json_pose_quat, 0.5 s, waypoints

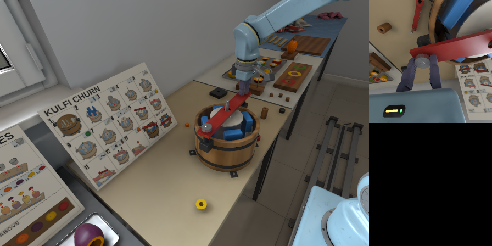R 489 -215 201, 0 0 -100, 5 100 0, 29. Base. Camera 243 393 564, 52 -59 -62, -78 -62 -6
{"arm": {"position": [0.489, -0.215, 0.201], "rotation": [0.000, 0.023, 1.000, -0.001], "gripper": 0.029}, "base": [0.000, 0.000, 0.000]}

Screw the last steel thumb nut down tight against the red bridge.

{"arm": {"position": [0.500, -0.223, 0.199], "rotation": [0.000, 0.548, 0.837, -0.001], "gripper": 0.019}, "base": [0.000, -0.001, 0.000]}
